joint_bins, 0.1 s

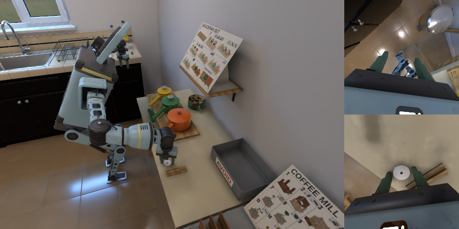R joints 106 92 -85 87 -89 78 -65, 392 -645 773, -1 -1 -100, 86 -50 0, 54. L joints 126 99 -71 136 105 -105 -100, 300 424 935, -1 0 -100, 66 -75 -1, 70. Torso joints 315. Base. Camera 230 -1246 1602, 24 75 -62, 95 -31 -1

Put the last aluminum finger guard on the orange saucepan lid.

128 128 128 128 128 128 128 31 128 128 128 128 128 128 128 163 128 128 128 128
